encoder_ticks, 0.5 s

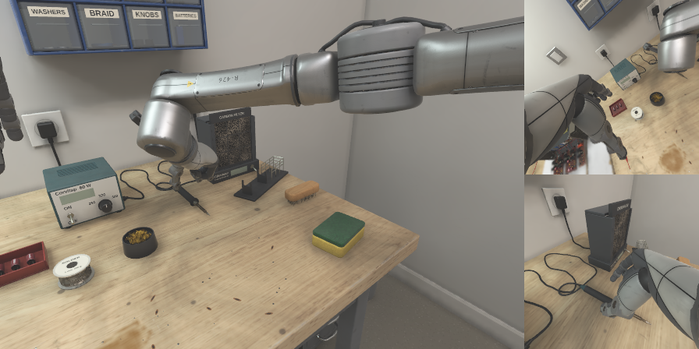R joints 81 17 -73 39 -143 78 -46, 865 -104 59, 51 10 -86, 19 -98 0, 32, tips 13 18 134, 16 84 135, 7 47 80, -11 44 72. L joints 66 53 -46 120 55 -97 69, 657 175 265, 0 0 -100, -100 0 0, 104, tips 9 10 133, 25 -112 135, 6 -113 135, -11 -113 131. Torso joints 736. Camera 255 137 359, 73 -55 -42, -61 -79 -2
2965,2245,1216,2492,422,2940,1527,32,13,18,134,16,84,135,7,47,80,-11,44,72,2802,2654,1528,3413,2671,945,2835,104,9,10,133,25,-112,135,6,-113,135,-11,-113,131,736

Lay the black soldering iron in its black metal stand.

2955,2192,1189,2380,434,2868,1516,24,14,23,134,16,77,135,7,47,80,-11,44,72,2799,2654,1527,3414,2668,947,2835,104,9,10,133,25,-112,135,6,-113,135,-11,-113,131,738
